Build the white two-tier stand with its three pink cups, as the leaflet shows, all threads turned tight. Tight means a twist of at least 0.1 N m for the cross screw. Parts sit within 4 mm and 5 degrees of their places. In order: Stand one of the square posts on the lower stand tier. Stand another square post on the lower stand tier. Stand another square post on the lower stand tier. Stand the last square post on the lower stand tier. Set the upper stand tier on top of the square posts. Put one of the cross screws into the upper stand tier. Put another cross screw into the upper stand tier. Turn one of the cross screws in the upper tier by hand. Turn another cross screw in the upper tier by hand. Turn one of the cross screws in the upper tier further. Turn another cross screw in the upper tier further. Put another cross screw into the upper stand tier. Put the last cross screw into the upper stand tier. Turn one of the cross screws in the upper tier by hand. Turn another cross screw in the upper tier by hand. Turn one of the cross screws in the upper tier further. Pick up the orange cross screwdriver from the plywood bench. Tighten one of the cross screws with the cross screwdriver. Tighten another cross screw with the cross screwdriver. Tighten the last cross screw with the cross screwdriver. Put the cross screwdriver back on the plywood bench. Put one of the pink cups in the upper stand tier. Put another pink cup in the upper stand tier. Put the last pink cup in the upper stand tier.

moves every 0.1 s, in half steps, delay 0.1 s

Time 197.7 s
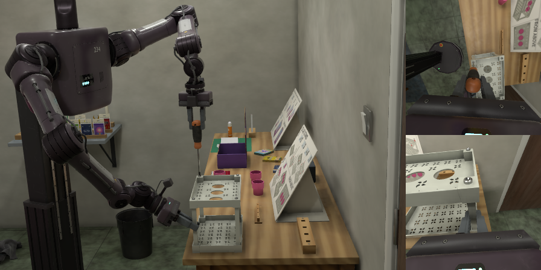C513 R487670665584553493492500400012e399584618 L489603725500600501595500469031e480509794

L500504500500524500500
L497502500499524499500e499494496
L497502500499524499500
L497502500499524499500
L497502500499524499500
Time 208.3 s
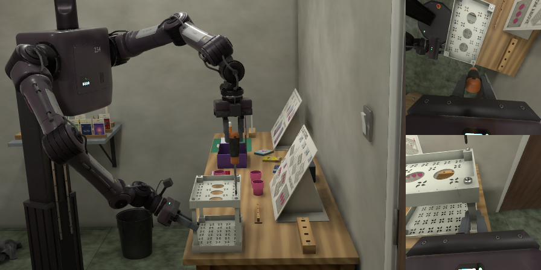C513 R487670665584553493492500400012e399584618 L518601664499600501599500517031e478515725

L497514503
L496510504500504497500
L496506504500514500500
L498506504500522500500
L498504504500524500500
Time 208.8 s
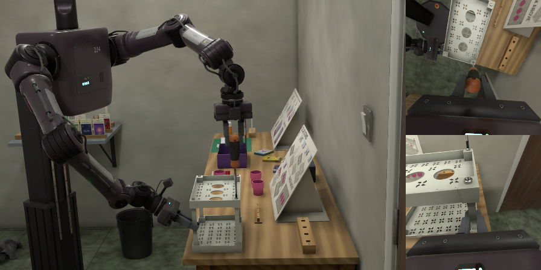C513 R487670665584553493492500400012e399584618 L518603663500600501599500513031e478517725

L497504503500524500500
L496504504500524500500
L496504504500524500500
L497504506500524500500
L497504503500524500500
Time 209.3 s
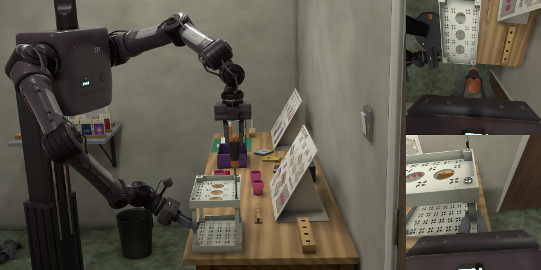C513 R487670665584553493492500400012e399584618 L518603664500600501599500489031e478516725

L497504503500526500500
L497504503500532500500
L497504503500536500500
L497504503500540500500
L497504503500540500500
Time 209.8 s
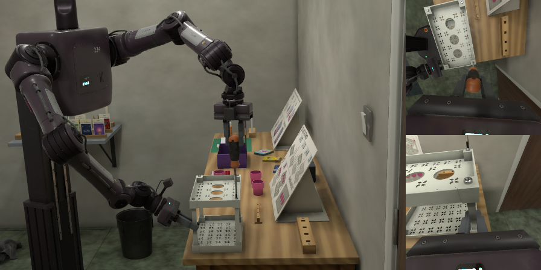C513 R487670665584553493492500400012e399584618 L519603663500600501594500466031e478514725

L497504503500540500500
L497504503500540500500
L497504503500540500500e499512493
L497504503500542500500
L498504504500532500500
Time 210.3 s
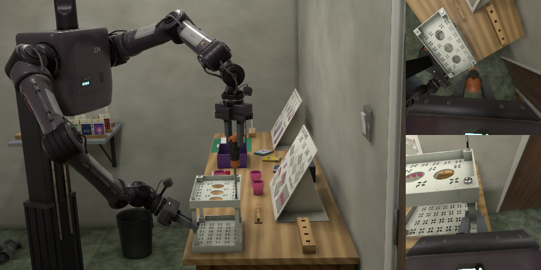C513 R487670665584553493492500400012e399584618 L519603663500600501574501433031e477513724

L496504504500516500500
hold
L496504504500504500500
hold
L497502506500496500500
L497500506500486500500
